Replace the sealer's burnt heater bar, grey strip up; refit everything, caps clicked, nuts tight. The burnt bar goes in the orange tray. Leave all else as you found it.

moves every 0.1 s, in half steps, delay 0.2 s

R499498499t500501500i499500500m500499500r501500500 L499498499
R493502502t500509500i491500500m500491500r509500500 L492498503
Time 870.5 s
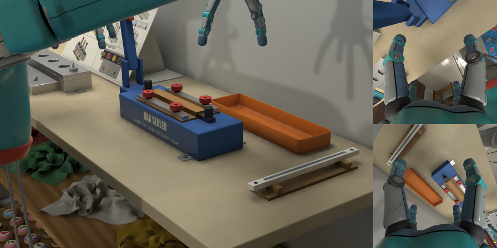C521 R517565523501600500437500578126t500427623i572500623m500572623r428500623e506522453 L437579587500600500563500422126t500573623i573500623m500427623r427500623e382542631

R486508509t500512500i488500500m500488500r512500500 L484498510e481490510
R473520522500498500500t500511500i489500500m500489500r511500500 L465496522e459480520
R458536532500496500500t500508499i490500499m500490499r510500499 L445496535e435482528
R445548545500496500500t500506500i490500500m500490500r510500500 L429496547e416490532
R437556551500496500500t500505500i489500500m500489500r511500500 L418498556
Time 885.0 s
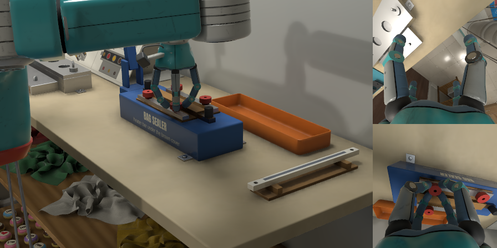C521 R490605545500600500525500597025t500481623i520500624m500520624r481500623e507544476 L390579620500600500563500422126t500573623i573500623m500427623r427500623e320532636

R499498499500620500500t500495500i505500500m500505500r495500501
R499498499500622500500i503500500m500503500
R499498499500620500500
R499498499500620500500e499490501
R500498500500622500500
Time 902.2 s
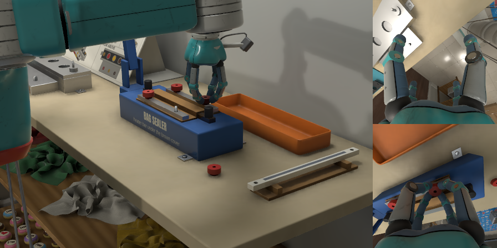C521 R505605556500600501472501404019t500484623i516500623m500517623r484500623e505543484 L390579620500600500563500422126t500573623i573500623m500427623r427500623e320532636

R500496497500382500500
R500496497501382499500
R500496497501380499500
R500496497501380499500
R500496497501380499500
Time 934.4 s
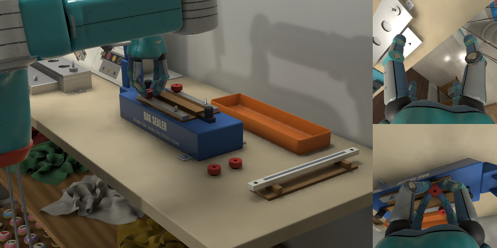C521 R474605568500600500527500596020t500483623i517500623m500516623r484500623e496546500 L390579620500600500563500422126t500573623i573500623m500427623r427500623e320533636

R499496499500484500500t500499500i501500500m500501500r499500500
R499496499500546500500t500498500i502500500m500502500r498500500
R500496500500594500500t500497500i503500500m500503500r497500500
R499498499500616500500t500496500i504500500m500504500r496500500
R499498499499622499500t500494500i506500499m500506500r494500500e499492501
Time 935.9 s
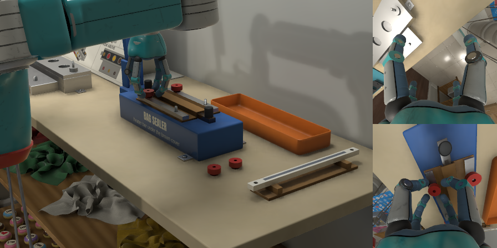C521 R474604568500600499566499425036t500475623i525500623m500525623r475500623e496544500 L390579620500600500563500422126t500573623i573500623m500427623r427500623e320533636

R499498499499620499500
R499498499499622499500
R499498499500622500500
R499498499500622500500
R500496500499622499500e497490503
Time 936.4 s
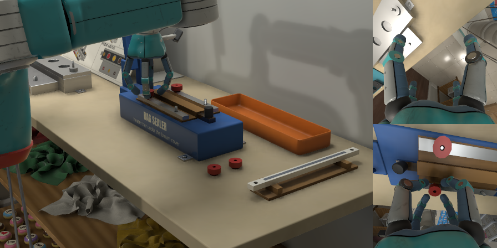C521 R474605568500600500462500407036t500475623i525500623m500525623r475500623e496543500 L390579620500600500563500422126t500573623i573500623m500427623r427500623e320533636

R500496500499620499500
R499498499500620500500
R499498499500620500500
R499496499500622500500
R499496499499620499500t500503500i496500500m500495500r504500500
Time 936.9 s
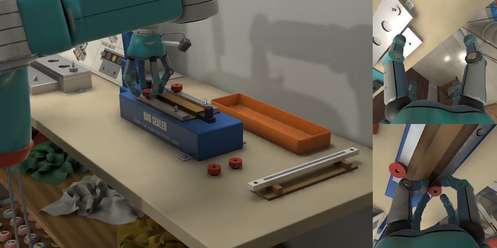C521 R474605568500600500400500493036t500475623i525500623m500525623r475500623e496541500 L390579620500600500563500422126t500573623i573500623m500427623r427500623e320533636

R500498497499620499500t500504500r505500500
R499498499500612500500i496500500m500494500r505500500
R499498499500572500500t500504500i495500500m500494500r505500500
R500498500500528500500t500504500m500494500r505500500
Rt500504500i495500500m500494500r505500500
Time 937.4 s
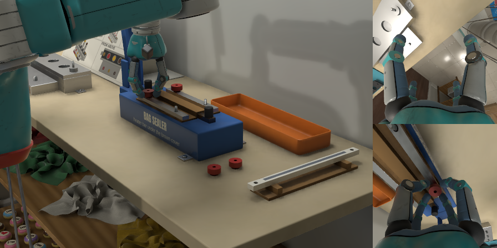C521 R474605568500600500435500576028t500479623i521500623m500520623r480500623e496539500 L390579620500600500563500422126t500573623i573500623m500427623r427500623e320533636

Rt500504500i495500500m500499499r505500500
R499496499500492500500t500501500i498500499m500496498r503500499
R499498499500450500500t500504498i493500496m500490495r508500496
R499498499500404500500t500507496i488500494m500485493r513500493
R499496499500384500500t500508495i486500493m500484492r514500492
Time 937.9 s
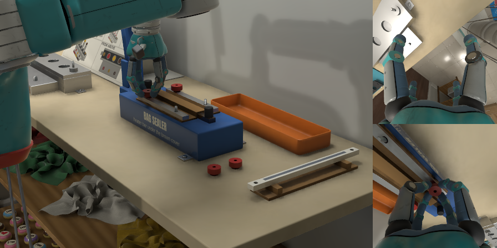C521 R474605568500600500428500570022t500482623i518500623m500518624r483500624e496540501 L390579620500600500563500422126t500573623i573500623m500427623r427500623e320533636

R500496497501380501500t500508496i487500494m500485493r513500493
R500496497501380501500
R500496497501378499500
R501496499501378499500
R501496499500380500500
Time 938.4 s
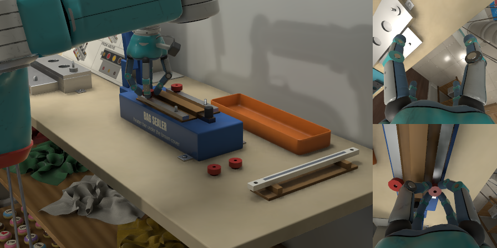C521 R474605568500600500402500479020t500483622i517500623m500517623r483500623e496542500 L390579620500600500563500422126t500573623i573500623m500427623r427500623e320533636

R501496499500380500500
R501496499501378501500
R501496499501378501500
R501496499503378500500
R500496500501378499500
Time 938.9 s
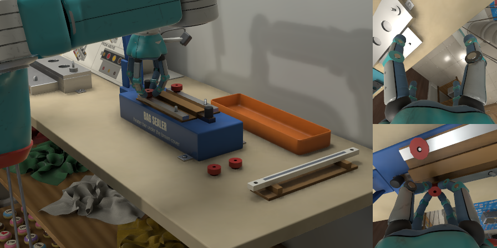C521 R474605568499600499486499401020t500483622i517500623m500517623r483500623e496544500 L390579620500600500563500422126t500573623i573500623m500427623r427500623e320533636

R500494500501378499500
R500494500501378501500
R500496500501378501500e500496500
R500496500501378501500
R500494500501378499500
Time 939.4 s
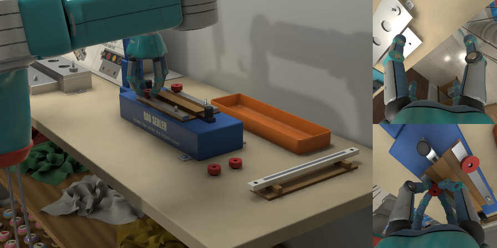C521 R474605568500600499576500435020t500483622i517500623m500516623r483500623e496544500 L390579620500600500563500422126t500573623i573500623m500427623r427500623e320533636

R500496500501380499500
R500496500501380501500
R500494500501378501500
R500496500500378500500
R499496499500378500500
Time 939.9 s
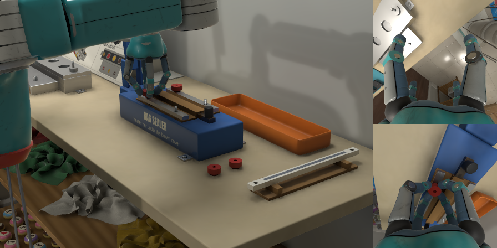C521 R474605568500600500592500539020t500482623i517500623m500516623r483500623e497545500 L390579620500600500563500422126t500573623i573500623m500427623r427500623e320533636

R499494499500380500500
R499496499501378501500
R499496499501386501500t500506497i491500496m499490495r510500495
R499494499500428500500t500502499i497500499m500496499r504500499
R499496499501482499500t500499500i501500500m500501500r499500500
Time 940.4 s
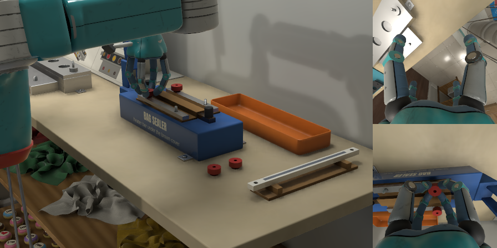C521 R474605568500600500505500600020t500483622i517500623m500516623r484500623e497546500 L390579620500600500563500422126t500573623i573500623m500427623r427500623e320533636

R499496499501544499500t500498500i502500500m500502500r498500500
R499496499499590499500t500497500i503500500m500503500r497500500
R499496499497610500500t500496500i504500500m500504500r496500500
R499498499500614500500t500495500i505500500m500506499r494500500
R501498499500614500500i504500500
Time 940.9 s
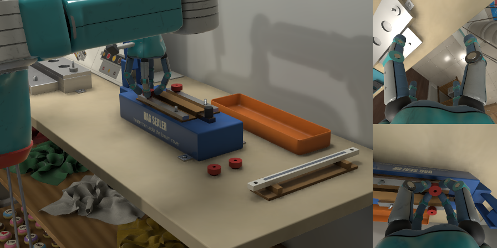C521 R474604568500600500538500593027t500479623i521500623m500520624r480500623e496546500 L390579620500600500563500422126t500573623i573500623m500427623r427500623e320533636

R499496499500614500500
R499496499499614499500
R499498499499614499500
R499498499500616500500
R499498499500614500500t500503500i496500500m500497500r504500500
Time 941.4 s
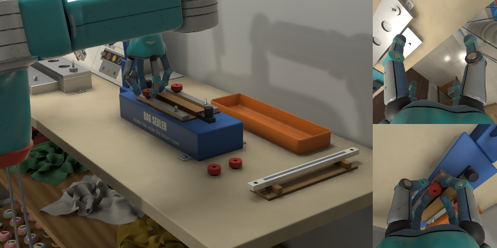C521 R475604568501600499599499513036t500475623i525500623m500525623r476500623e496545500 L390579620500600500563500422126t500573623i573500623m500427623r427500623e320533636

R499496499500614500500t500504500i495500500m500496500r505500500
R499496499500606500500i495500500r505500500e499488501
R499496499500566500500t500504501i495500500m500496501r505500500
Rt500504501i495500500m500496501r505500500
Rt500504500i495500500m500495500r505500500
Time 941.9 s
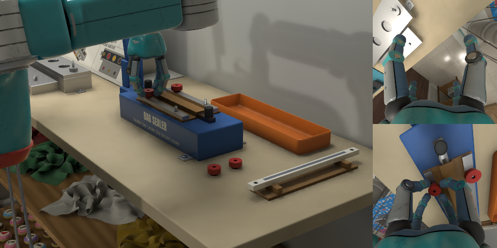C521 R474604568500600500573500432029t500479623i520500623m500522623r480500623e496543500 L390579620500600500563500422126t500573623i573500623m500427623r427500623e320532636

R500498500500490500500t500504500i497500500m500494500r501500500
R500498500500452500500t500500499i500500499m500494499
R499498499500410500500t500504498i494500497m500495498r507500497
R499498499501390499500t500508496i489500495m500491495r513500494
R499496499501386499500t500512495i485500493m500487493r517500492
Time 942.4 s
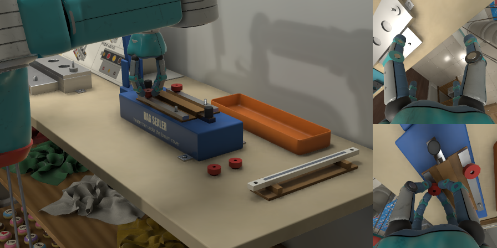C521 R474604568500600500585500447023t500481624i518500624m500518624r481500624e496544500 L390579620500600500563500422126t500573623i573500623m500427623r427500623e320533636

R499494499501386501500t500511495
R499494499501386501500r515500493
R500494500500386500500
R500494500500386500500
R500494500500386500500
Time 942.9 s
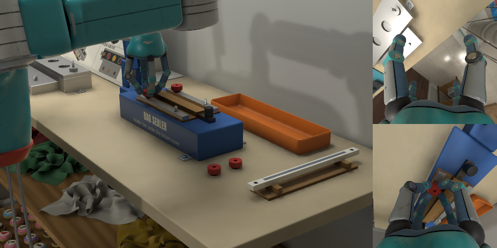C521 R474604568500600500588500547021t500483623i517500623m500517623r483500623e496545500 L390579620500600500563500422126t500573623i573500623m500427623r427500623e320533636

R501492499501386501500
R501492499501386501500
R499496499500394500500
R499498499501432499500
hold
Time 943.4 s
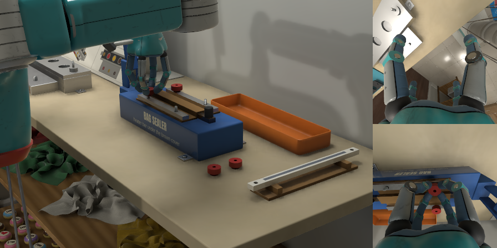C521 R475603568500600500504500600020t500483623i517500623m500517623r483500623e496545500 L390579620500600500563500422126t500573623i573500623m500427623r427500623e320532636

R499498499500496500500
hold
hold
R499496499
hold
